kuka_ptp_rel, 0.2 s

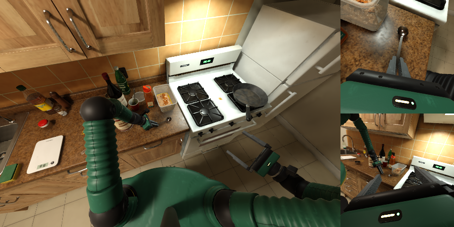R joints 96 29 17 135 53 89 -5, 302 -315 1179, 72 69 -7, 66 -64 40, 110. L joints 8 47 0 110 75 34 42, 533 118 927, 27 -51 -82, -88 -47 0, 10. Torso joints 728. Base. Camera 105 0 1704, 57 1 -82, 2 -100 0

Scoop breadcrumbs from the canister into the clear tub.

R: PTP_REL {A1 0.07, A2 0.01, A3 -0.04, A4 0.00, A5 -0.09, A6 0.06, A7 -0.04}
L: PTP_REL {A1 -0.38, A2 -2.31, A3 -0.65, A4 0.98, A5 -1.56, A6 0.79, A7 2.02}
L: GRIP(0.0)
